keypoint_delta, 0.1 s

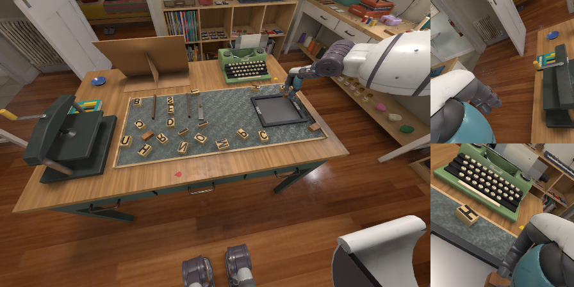R 373 474 611, 0 100 -1, -10 1 99, 3, tips 21 42 153, 24 75 155, 9 55 79. L -598 167 15, -1 100 0, 67 0 -75, 119, tips 22 14 152, 30 -130 154, 6 -130 154. Base. Camera 562, 0 84 54, 100 0 0

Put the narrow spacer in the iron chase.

R495509518500500507500500498t501511496i502489496m500500500 L500500499501499501501499501 B500500500
